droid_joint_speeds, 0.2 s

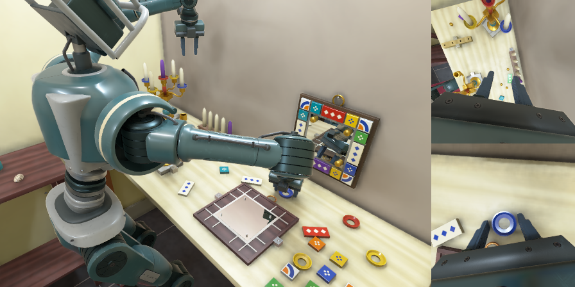R joints 88 53 -125 90 -105 30 28, 537 -306 18, 40 15 -91, 34 -94 0, 61. L joints 124 33 -103 77 104 -106 -77, 522 237 419, 10 19 -98, 89 -45 1, 39. Torso joints 405. Base. Camera -180 -712 707, 57 63 -53, 75 -66 1

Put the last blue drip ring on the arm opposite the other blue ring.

[0.00, 0.00, 0.00, 0.00, 0.00, 0.00, 0.00, 0.56, 0.00, 0.00, 0.00, 0.00, 0.00, 0.00, 0.00, 0.64, 0.000, 0.000, 0.000, 0.00]
